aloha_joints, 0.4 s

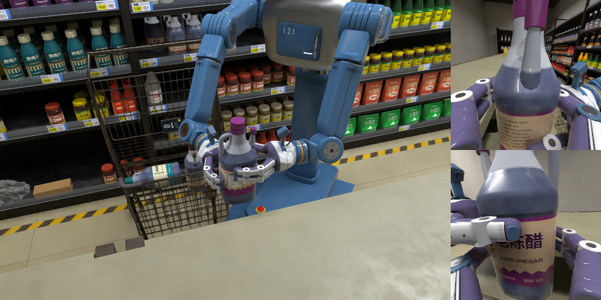R joints 100 -9 61 122 -68 -57, 746 58 933, 49 87 -1, 87 -49 -2, 89, tips 0 -58 145, 12 48 147, -12 48 147. L joints 112 1 81 126 -71 -66, 744 54 973, 66 -75 0, -75 -66 1, 73, tips 0 43 145, 12 -47 146, -12 -46 146. Torso joints 685. Camera 1337 375 1499, -70 -41 -59, -49 87 -3
[1.962, 0.014, 1.418, 2.202, -1.235, -1.154, 0.58, 0.000, 0.043, 0.145, 0.012, -0.047, 0.146, -0.012, -0.046, 0.146, 1.752, -0.158, 1.065, 2.134, -1.185, -0.989, 0.70, 0.000, -0.058, 0.145, 0.012, 0.048, 0.147, -0.012, 0.048, 0.147, 0.685]

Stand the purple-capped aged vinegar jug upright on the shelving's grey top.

[1.966, 0.016, 1.423, 2.198, -1.239, -1.155, 0.46, 0.000, 0.002, 0.132, 0.012, -0.010, 0.139, -0.012, -0.010, 0.139, 1.757, -0.157, 1.070, 2.129, -1.187, -0.985, 0.95, 0.000, -0.072, 0.145, 0.012, 0.065, 0.147, -0.012, 0.066, 0.147, 0.686]
